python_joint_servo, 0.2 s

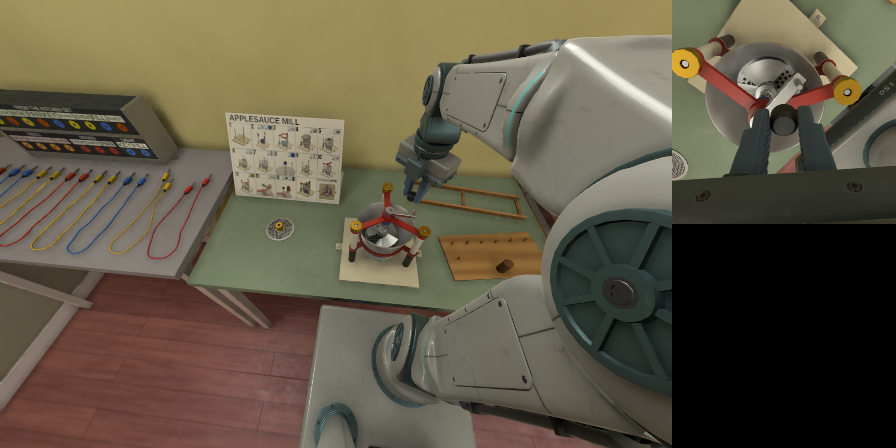R joints 14 -10 16 120 2 69 45, 376 24 271, 1 -1 -100, -69 -72 0, 21. Torso joints 449. Base. Camera -4 159 651, 58 7 -81, 12 -99 0
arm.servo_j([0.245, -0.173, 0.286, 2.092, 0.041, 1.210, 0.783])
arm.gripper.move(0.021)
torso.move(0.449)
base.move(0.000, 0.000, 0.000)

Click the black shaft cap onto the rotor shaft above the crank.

arm.servo_j([0.209, -0.165, 0.342, 2.079, 0.055, 1.218, 0.874])
arm.gripper.move(0.009)
